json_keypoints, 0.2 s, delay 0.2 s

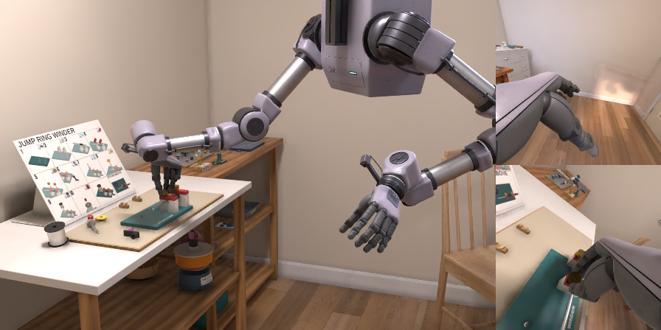R 516 -363 94, 0 0 -100, -71 -70 0, 17, tips 14 28 124, 22 61 126, 5 59 125, -12 43 56, -28 40 51. L 242 364 164, 72 -6 -69, -24 -95 -17, 96, tips 15 12 123, 26 -105 124, 5 -106 125, -16 -106 122, -40 -102 103. Base. Camera 823 1462 619, -30 -92 -24, -95 31 -2
{"right": {"points": [516.6, -362.1, 213.7, 529.7, -349.7, 93.6, 503.1, -375.8, 93.8], "thumb": [13.9, 28.1, 124.1], "index": [21.7, 61.4, 126.2], "middle": [5.0, 59.5, 125.4], "ring": [-11.8, 43.2, 55.9], "little": [-27.7, 40.0, 50.9]}, "left": {"points": [155.7, 370.5, 246.8, 228.5, 308.3, 154.1, 256.4, 419.1, 174.3], "thumb": [15.0, 12.0, 123.1], "index": [25.9, -105.4, 124.4], "middle": [5.0, -106.2, 125.3], "ring": [-16.1, -106.4, 121.7], "little": [-39.7, -102.0, 103.2]}, "base": [0.0, 0.0, 0.000]}

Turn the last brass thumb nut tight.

{"right": {"points": [520.4, -363.0, 216.5, 527.1, -343.2, 96.6, 514.9, -381.7, 96.4], "thumb": [13.7, 26.3, 124.1], "index": [21.9, 63.6, 125.4], "middle": [5.0, 61.2, 124.5], "ring": [-11.6, 42.4, 55.5], "little": [-27.5, 40.1, 50.8]}, "left": {"points": [156.2, 370.5, 246.9, 229.0, 308.3, 154.2, 257.0, 419.0, 174.5]}, "base": [-0.1, 0.0, 0.000]}
